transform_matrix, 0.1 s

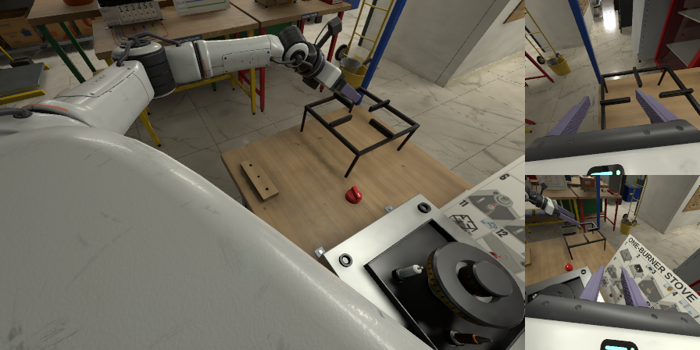R 487 -285 1091, 69 46 -56, 55 -84 0, 41. L 737 220 959, 75 -31 -59, -38 -92 0, 108. Base. Camera 127 46 1300, 46 37 -81, 63 -78 0
right matrix: 0.471 0.548 0.691 0.487 0.305 -0.836 0.455 -0.285 0.828 -0.004 -0.561 1.091; gripper: 0.041
left matrix: 0.547 -0.381 0.746 0.737 -0.225 -0.924 -0.307 0.220 0.807 0.000 -0.591 0.959; gripper: 0.108
base: 0.000 0.000 0.000

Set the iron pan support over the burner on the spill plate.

right matrix: 0.446 0.612 0.653 0.514 0.341 -0.791 0.508 -0.242 0.828 -0.004 -0.561 1.073
left matrix: 0.546 -0.382 0.746 0.736 -0.225 -0.924 -0.308 0.218 0.807 0.000 -0.591 0.957
